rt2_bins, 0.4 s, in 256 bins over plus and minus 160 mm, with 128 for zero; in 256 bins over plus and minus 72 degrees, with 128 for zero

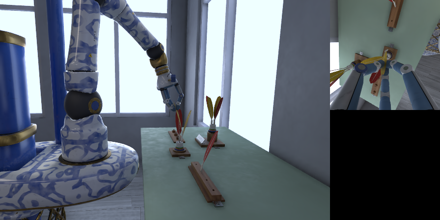R 384 188 216, 33 -11 -94, -89 28 -35, 0, tips 0 -9 146, 6 3 146, -5 4 146. Base. Camera 225 -685 345, 13 98 -16, 99 -13 2

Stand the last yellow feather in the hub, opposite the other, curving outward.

0 120 153 118 129 128 155 245 128 128 128 128 128 128 128 128 128 128 128 128
